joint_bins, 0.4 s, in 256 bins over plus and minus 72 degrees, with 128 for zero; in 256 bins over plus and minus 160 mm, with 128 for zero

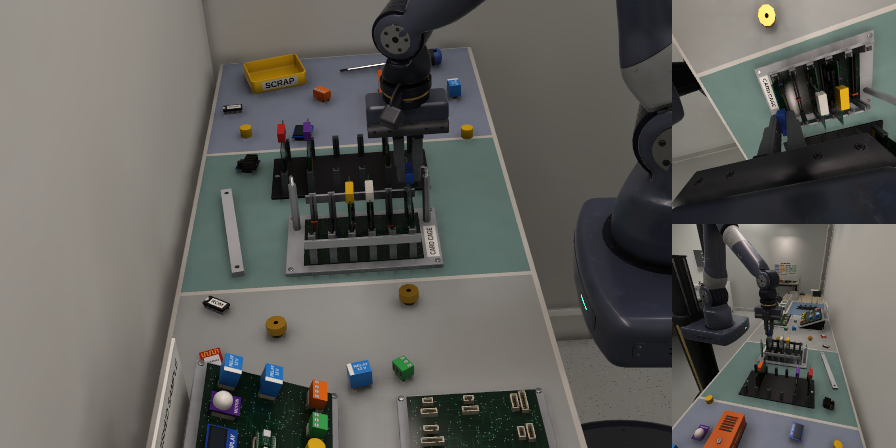R joints 16 25 106 0 49 -110, 404 -99 123, 0 0 -100, 100 8 0, 11. Torso joints 541. Base. Camera 379 1044 865, 10 -80 -59, -100 -7 -7

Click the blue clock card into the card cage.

128 134 130 128 119 128 0 128 128 128 128
